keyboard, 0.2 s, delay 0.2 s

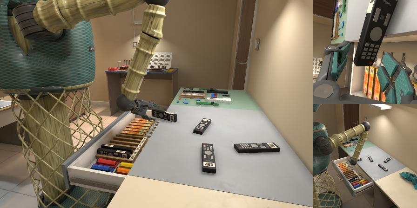R -29 376 1004, 53 47 70, -28 88 -38, 66. Base. Camera 1214, 0 31 95, 100 1 0

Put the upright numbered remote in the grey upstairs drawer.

> d13 r5 s2 k11 j8
